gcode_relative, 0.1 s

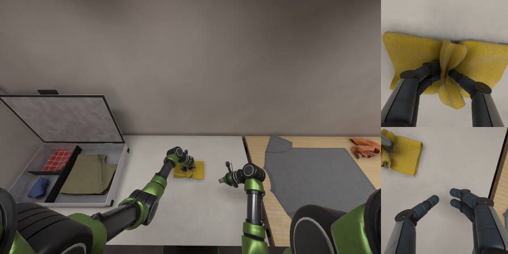R 392 -214 157, 34 0 -94, 32 -94 12, 20, tips 0 -19 145, 12 19 146, -12 18 146. L 501 20 21, 0 0 -100, 1 -100 0, 9, tips 0 14 144, 12 -11 145, -12 -11 146. Base. Head 0 52. Camera 107 -1 1003, 62 0 -79, 0 -100 0

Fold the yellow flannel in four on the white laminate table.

T1 G91 G1 X0.0 Y0.0 Z0.0 A0.0 B0.0 C0.0 S20.3
T2 G91 G1 X0.5 Y0.0 Z0.7 A0.0 B0.0 C0.0 S0.0
